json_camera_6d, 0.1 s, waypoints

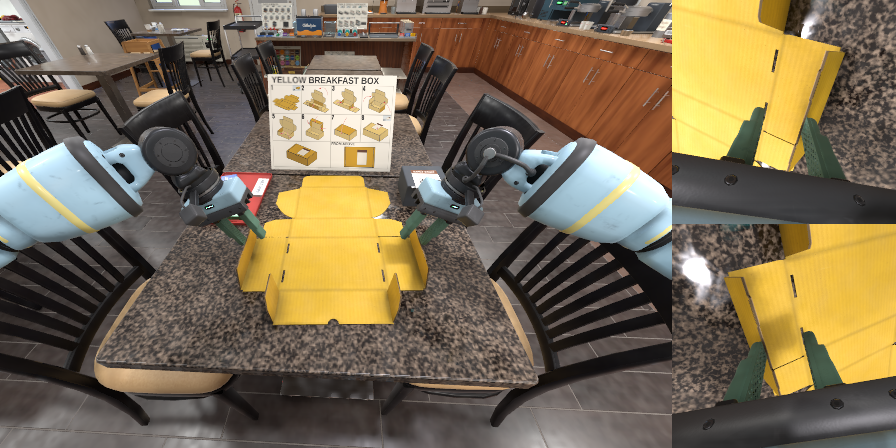R 167 24 511, -38 66 64, -92 -26 -28, 39. L -180 24 510, 39 66 64, -92 28 26, 40. Base. Head 0 44. Camera 1222, 0 -72 -69
{"right": {"position": [0.167, 0.024, 0.511], "rotation": [0.015, 0.699, -0.715, -0.924, -0.263, -0.277], "gripper": 0.039}, "left": {"position": [-0.180, 0.024, 0.510], "rotation": [0.008, 0.693, -0.721, -0.922, 0.284, 0.263], "gripper": 0.040}, "base": [0.000, 0.000, 0.000], "head": [0.000, 0.767]}

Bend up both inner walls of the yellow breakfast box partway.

{"right": {"position": [0.171, 0.023, 0.516], "rotation": [0.015, 0.704, -0.710, -0.937, -0.238, -0.256], "gripper": 0.040}, "left": {"position": [-0.183, 0.024, 0.516], "rotation": [0.012, 0.693, -0.721, -0.935, 0.264, 0.237], "gripper": 0.040}, "base": [0.000, 0.000, 0.000], "head": [-0.001, 0.768]}
